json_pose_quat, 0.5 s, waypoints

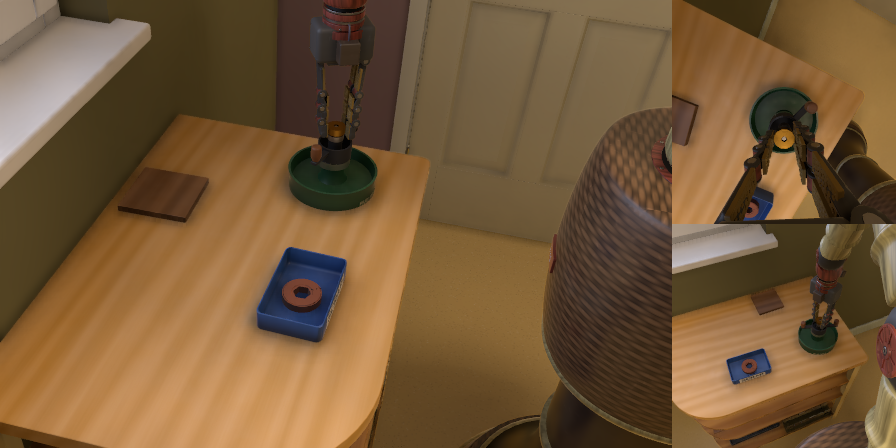R 570 -177 846, -1 0 -100, -87 -49 1, 29. Base. Camera 349 854 1479, 15 -76 -63, -97 -25 7
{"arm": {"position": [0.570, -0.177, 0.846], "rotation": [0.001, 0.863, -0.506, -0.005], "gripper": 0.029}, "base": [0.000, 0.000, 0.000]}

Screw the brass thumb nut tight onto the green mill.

{"arm": {"position": [0.571, -0.176, 0.844], "rotation": [-0.002, 0.860, -0.510, -0.001], "gripper": 0.043}}
